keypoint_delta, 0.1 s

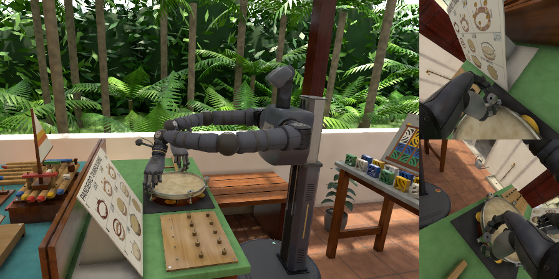R -121 511 1329, 0 100 0, 54 0 -84, 34, tips 14 22 124, 23 71 125, 6 71 126, -9 40 66, -21 39 59. L -227 510 1077, 0 100 0, 16 0 99, 33, tips 15 -23 124, 23 -71 125, 7 -71 125, -10 -40 66, -21 -39 60. Base. Camera 581, 1 26 97, 100 -4 0

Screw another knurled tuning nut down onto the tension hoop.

R501500499479500485520500515t500500500i500500500m500500500r500500500l501500500 L501500500493500505506500495t500500500i500500500m500500500r500500499l501500500 B500500500
